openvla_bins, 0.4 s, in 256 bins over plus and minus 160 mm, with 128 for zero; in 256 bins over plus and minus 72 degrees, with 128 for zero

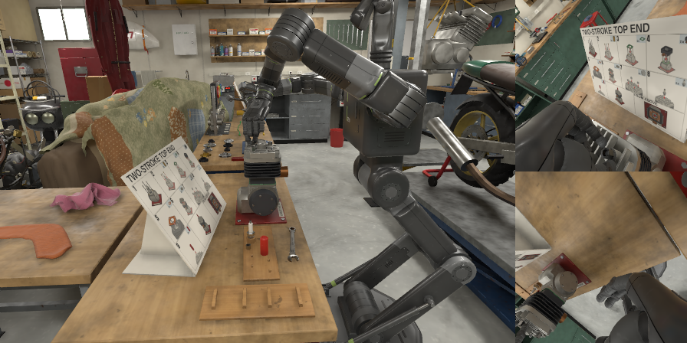R -9 -217 1344, 24 31 -92, 0 95 32, 66, tips 15 6 124, 24 87 125, 6 88 126, -10 40 66, -21 39 59. L -19 -107 1055, 1 94 33, 48 -30 83, 9, tips 15 -30 124, 15 -64 126, 7 -43 73, -10 -40 65, -21 -39 59. Base. Camera 499, -2 -94 -33

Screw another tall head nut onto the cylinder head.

127 128 128 128 128 128 176 128 128 128 128 128 128 128 128 128 128 128 128 128 128 128 127 129 128 127 99 118 17 128 129 129 128 128 129 128 128 128 128 128 129 128 128 129 128 128 128
